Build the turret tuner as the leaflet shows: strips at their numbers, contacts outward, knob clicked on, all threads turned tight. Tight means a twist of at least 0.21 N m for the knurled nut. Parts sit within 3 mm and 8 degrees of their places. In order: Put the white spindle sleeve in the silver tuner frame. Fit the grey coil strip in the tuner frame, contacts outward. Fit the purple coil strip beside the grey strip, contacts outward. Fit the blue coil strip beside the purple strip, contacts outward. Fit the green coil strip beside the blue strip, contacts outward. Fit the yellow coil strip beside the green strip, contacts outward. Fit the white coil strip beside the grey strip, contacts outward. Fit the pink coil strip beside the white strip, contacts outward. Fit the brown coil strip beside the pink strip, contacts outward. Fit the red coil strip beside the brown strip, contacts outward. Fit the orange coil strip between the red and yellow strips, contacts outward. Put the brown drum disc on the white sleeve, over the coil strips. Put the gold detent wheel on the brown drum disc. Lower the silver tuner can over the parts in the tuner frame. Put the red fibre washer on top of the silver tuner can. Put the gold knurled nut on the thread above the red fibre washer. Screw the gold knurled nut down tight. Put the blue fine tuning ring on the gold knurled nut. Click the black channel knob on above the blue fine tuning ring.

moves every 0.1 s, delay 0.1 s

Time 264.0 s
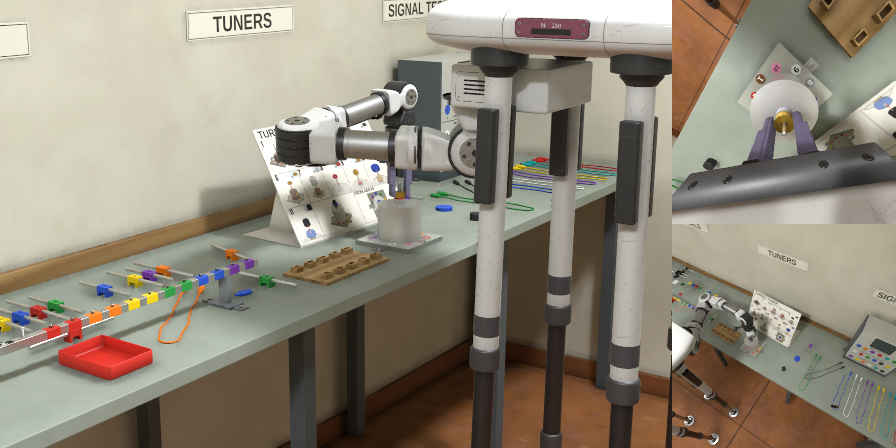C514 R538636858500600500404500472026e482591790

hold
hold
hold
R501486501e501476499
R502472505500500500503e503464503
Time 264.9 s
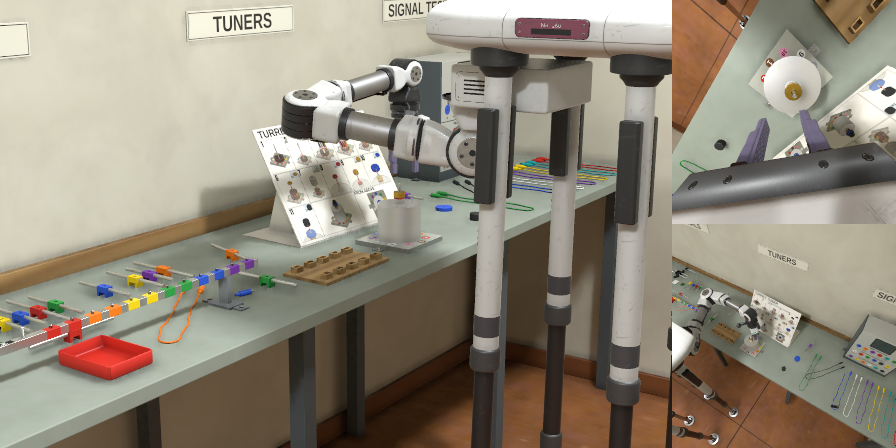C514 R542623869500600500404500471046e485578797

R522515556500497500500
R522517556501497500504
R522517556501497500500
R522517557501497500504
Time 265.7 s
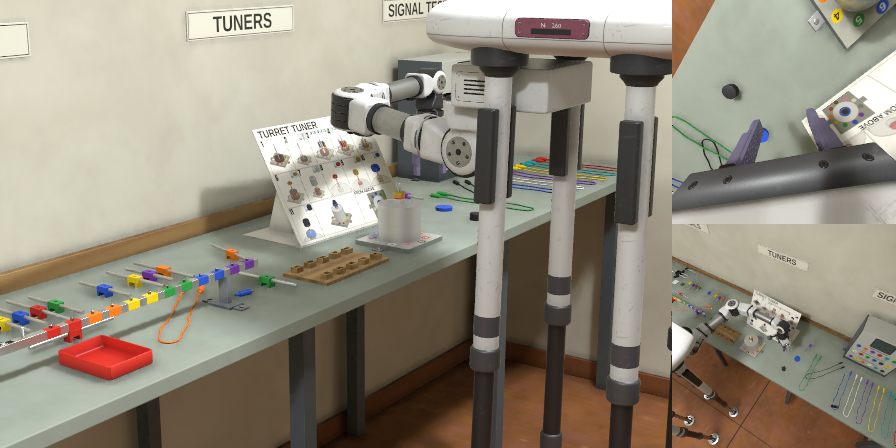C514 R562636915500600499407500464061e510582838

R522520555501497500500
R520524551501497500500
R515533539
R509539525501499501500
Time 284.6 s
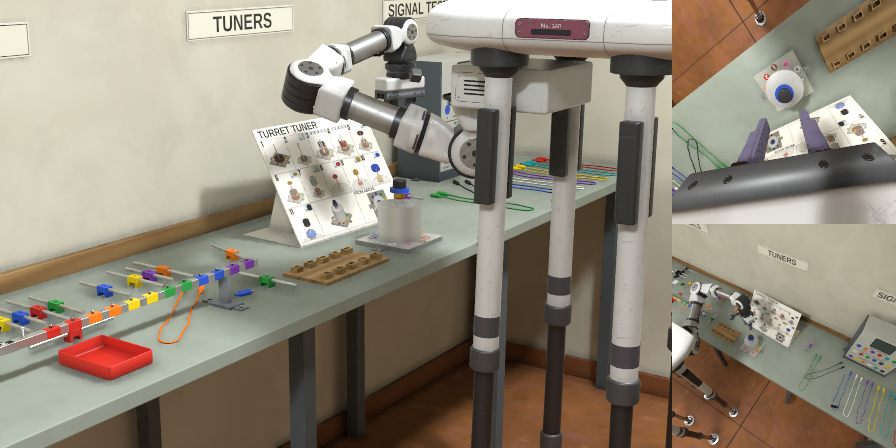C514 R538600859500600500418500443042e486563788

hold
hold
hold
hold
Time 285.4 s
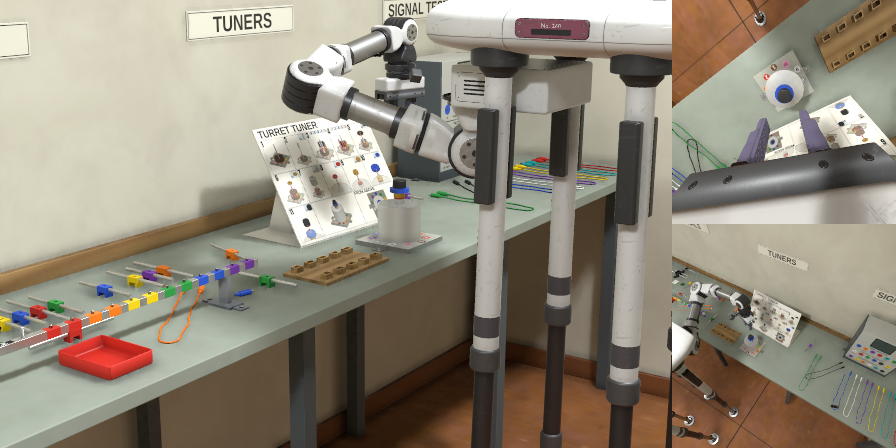C514 R538600859500600500418500443042e486563788

done
